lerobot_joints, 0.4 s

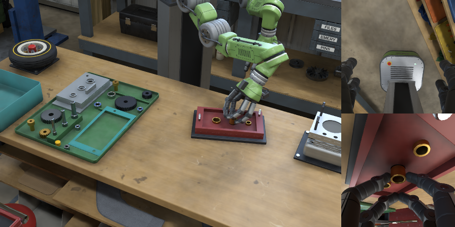R joints -3 39 5 60 92 136 128, 622 -315 56, -6 -58 -81, 99 -11 0, 20, tips 18 -17 147, 18 19 146, -18 6 145, -18 -6 145. L joints -26 -38 82 65 125 141 -118, 386 47 31, 0 0 -100, 0 -100 0, 126, tips 18 74 147, 18 -74 147, -18 -74 147, -18 74 147. Torso joints 678. Base. Camera 1546 -1172 984, -67 44 -60, 54 84 2
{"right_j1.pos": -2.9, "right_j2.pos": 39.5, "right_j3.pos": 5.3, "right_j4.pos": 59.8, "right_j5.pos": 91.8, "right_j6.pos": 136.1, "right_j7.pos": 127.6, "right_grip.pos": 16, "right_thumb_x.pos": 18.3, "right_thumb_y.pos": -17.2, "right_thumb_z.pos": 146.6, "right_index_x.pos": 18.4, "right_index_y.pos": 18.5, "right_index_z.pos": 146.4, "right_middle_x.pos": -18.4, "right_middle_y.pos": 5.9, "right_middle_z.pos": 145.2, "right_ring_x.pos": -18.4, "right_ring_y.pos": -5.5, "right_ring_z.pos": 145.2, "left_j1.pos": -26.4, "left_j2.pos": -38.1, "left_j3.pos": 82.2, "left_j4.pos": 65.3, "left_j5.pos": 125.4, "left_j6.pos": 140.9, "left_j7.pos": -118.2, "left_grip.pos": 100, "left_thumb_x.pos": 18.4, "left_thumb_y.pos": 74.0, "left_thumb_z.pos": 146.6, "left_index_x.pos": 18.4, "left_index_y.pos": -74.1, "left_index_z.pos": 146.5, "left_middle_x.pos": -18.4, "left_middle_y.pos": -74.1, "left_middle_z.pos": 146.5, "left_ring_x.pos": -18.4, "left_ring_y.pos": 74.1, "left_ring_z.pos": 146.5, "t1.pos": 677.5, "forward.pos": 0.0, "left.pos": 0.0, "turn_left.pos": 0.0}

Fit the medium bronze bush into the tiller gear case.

{"right_j1.pos": -2.9, "right_j2.pos": 39.5, "right_j3.pos": 5.3, "right_j4.pos": 59.9, "right_j5.pos": 92.9, "right_j6.pos": 136.2, "right_j7.pos": 127.7, "right_grip.pos": 4, "right_thumb_x.pos": 18.3, "right_thumb_y.pos": -7.1, "right_thumb_z.pos": 143.0, "right_index_x.pos": 18.4, "right_index_y.pos": 3.6, "right_index_z.pos": 141.0, "right_middle_x.pos": -18.4, "right_middle_y.pos": -5.0, "right_middle_z.pos": 139.9, "right_ring_x.pos": -18.4, "right_ring_y.pos": 5.3, "right_ring_z.pos": 140.0, "left_j1.pos": -26.4, "left_j2.pos": -38.1, "left_j3.pos": 82.2, "left_j4.pos": 65.3, "left_j5.pos": 125.4, "left_j6.pos": 140.9, "left_j7.pos": -118.2, "left_grip.pos": 100, "left_thumb_x.pos": 18.4, "left_thumb_y.pos": 74.0, "left_thumb_z.pos": 146.6, "left_index_x.pos": 18.4, "left_index_y.pos": -74.1, "left_index_z.pos": 146.5, "left_middle_x.pos": -18.4, "left_middle_y.pos": -74.1, "left_middle_z.pos": 146.5, "left_ring_x.pos": -18.4, "left_ring_y.pos": 74.1, "left_ring_z.pos": 146.5, "t1.pos": 677.5, "forward.pos": 0.0, "left.pos": 0.0, "turn_left.pos": 0.0}
